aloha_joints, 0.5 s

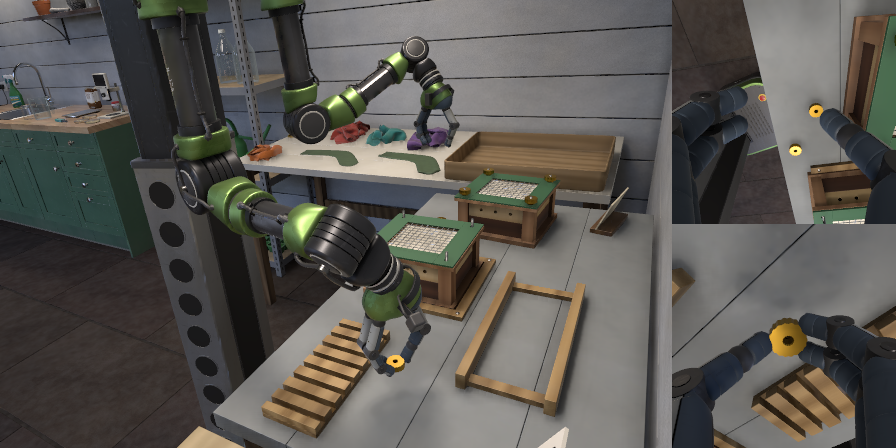R joints 31 -7 100 38 -82 105, 424 -350 64, 0 0 -100, -75 -66 0, 17, tips 0 -16 143, 12 19 146, -12 17 145. L joints 40 -4 121 37 -98 124, 401 399 203, 0 0 -100, 88 -47 0, 53, tips 0 36 146, 12 -35 147, -12 -35 147. Torso joints 788. Base. Camera 564 -938 565, -31 86 -40, 95 30 -10
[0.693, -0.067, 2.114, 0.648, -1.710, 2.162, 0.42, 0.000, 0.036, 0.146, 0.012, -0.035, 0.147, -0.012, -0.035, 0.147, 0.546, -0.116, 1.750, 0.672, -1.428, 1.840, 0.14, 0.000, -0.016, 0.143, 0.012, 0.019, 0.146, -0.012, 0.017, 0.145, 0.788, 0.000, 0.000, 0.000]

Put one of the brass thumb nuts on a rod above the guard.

[0.693, -0.067, 2.114, 0.648, -1.711, 2.162, 0.42, 0.000, 0.036, 0.146, 0.012, -0.034, 0.147, -0.012, -0.035, 0.147, 0.252, -0.319, 2.123, 0.600, -1.467, 2.093, 0.02, 0.000, 0.010, 0.130, 0.012, -0.006, 0.136, -0.012, -0.005, 0.136, 0.788, 0.000, 0.000, 0.000]
